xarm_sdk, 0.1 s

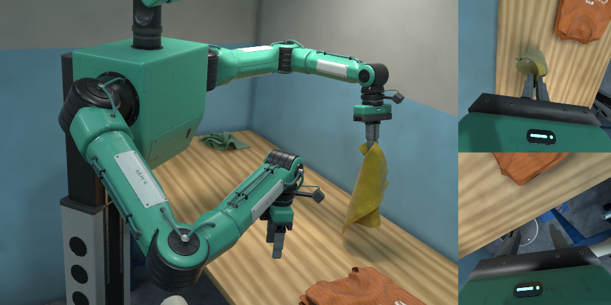R 462 -53 1019, 0 -1 -100, 55 -84 1, 62. L 581 441 1154, 18 -14 -97, -62 -78 0, 7. Base. Camera 798 -1107 1696, -38 85 -37, 90 43 6
right.set_servo_cartesian([461.7, -52.6, 1019.2, 179.4, 0.6, 33.3])
right.set_gripper_position(478)
left.set_servo_cartesian([581.2, 441.2, 1153.9, 180.0, -13.5, -38.3])
left.set_gripper_position(56)
base.move(0.0, 0.0, 0.0)

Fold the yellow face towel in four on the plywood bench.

right.set_servo_cartesian([461.2, -52.5, 1019.4, 179.4, 0.5, 33.3])
left.set_servo_cartesian([568.9, 427.4, 1191.8, 179.9, -12.2, -37.6])
left.set_gripper_position(36)
